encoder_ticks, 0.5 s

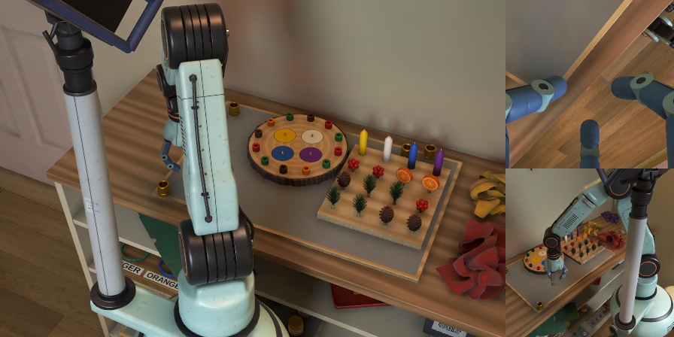R joints -41 16 120 -7 39 -144, 302 264 162, 0 0 -100, -98 -17 0, 43, tips 0 -31 146, 25 15 146, -25 15 146. Torso joints 296. Base. Camera -690 -456 1258, 64 35 -68, 45 -89 -4
1584,2230,3418,1966,2490,411,43,0,-31,146,25,15,146,-25,15,146,296,0,0,2048

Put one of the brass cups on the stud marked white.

1511,2412,3260,1965,2469,352,47,0,-32,147,27,16,146,-27,16,146,296,0,0,2048
